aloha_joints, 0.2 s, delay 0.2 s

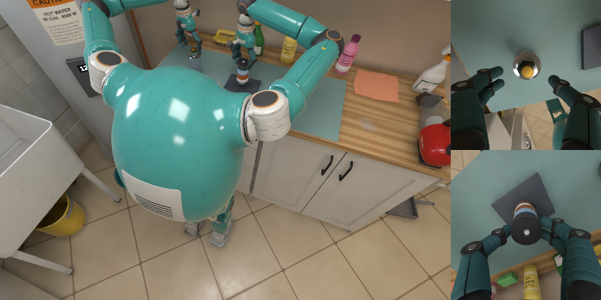R joints 94 43 -65 101 92 -96 17, 437 -48 1025, 5 2 -100, 48 88 4, 41, tips 0 -30 145, 12 29 147, -12 28 147. L joints 88 67 -63 108 95 -92 132, 455 201 1033, 8 -3 -100, -33 -95 0, 72, tips 0 46 145, 12 -43 146, -12 -44 147. Torso joints 482. Base. Camera -382 -283 1638, 52 20 -83, 36 -93 -1
[1.540, 1.161, -1.099, 1.879, 1.660, -1.607, 2.303, 0.57, 0.000, 0.046, 0.145, 0.012, -0.043, 0.146, -0.012, -0.044, 0.147, 1.647, 0.743, -1.127, 1.760, 1.607, -1.674, 0.293, 0.33, 0.000, -0.030, 0.145, 0.012, 0.029, 0.147, -0.012, 0.028, 0.147, 0.482, 0.000, 0.000, 0.000]

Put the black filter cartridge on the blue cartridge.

[1.480, 1.226, -1.094, 1.994, 1.645, -1.568, 2.340, 0.57, 0.000, 0.046, 0.145, 0.012, -0.044, 0.146, -0.012, -0.044, 0.147, 1.647, 0.742, -1.127, 1.759, 1.607, -1.675, 0.293, 0.47, 0.000, -0.038, 0.145, 0.012, 0.038, 0.147, -0.012, 0.038, 0.147, 0.482, 0.000, 0.000, 0.000]
